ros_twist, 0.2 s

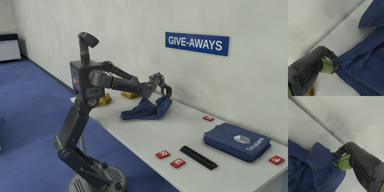R 634 -116 137, -2 0 -100, 98 17 -2, 3, tips 15 43 122, 19 61 125, 4 61 125, -13 56 122, -28 56 109. L 584 154 42, -4 -1 -100, -100 -4 4, 0, tips 16 -47 121, 21 -58 126, 5 -55 124, -12 -50 122, -28 -53 110. Base. Camera -425 -1683 828, 45 83 -34, 87 -49 -3

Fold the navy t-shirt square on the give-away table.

right_twist: {linear: {x: -0.002, y: -0.005, z: 0.006}, angular: {x: 0.00, y: 0.00, z: 0.00}}
right_gripper: {position: 0.000}
right_thumb: {thumb_x: 0.000, thumb_y: 0.000, thumb_z: 0.000}
right_index: {index_x: 0.000, index_y: 0.000, index_z: 0.000}
right_middle: {middle_x: 0.000, middle_y: 0.000, middle_z: 0.000}
right_ring: {ring_x: 0.000, ring_y: 0.000, ring_z: 0.000}
right_little: {little_x: 0.000, little_y: 0.000, little_z: 0.000}
left_twist: {linear: {x: 0.000, y: 0.000, z: 0.000}, angular: {x: 0.00, y: 0.00, z: 0.00}}
left_gripper: {position: 0.000}
left_thumb: {thumb_x: 0.000, thumb_y: 0.000, thumb_z: 0.000}
left_index: {index_x: 0.000, index_y: 0.000, index_z: 0.000}
left_middle: {middle_x: 0.000, middle_y: 0.000, middle_z: 0.000}
left_ring: {ring_x: 0.000, ring_y: 0.000, ring_z: 0.000}
left_little: {little_x: 0.000, little_y: 0.000, little_z: 0.000}
cmd_vel: {linear: {x: 0.000, y: 0.000}, angular: {z: 0.00}}
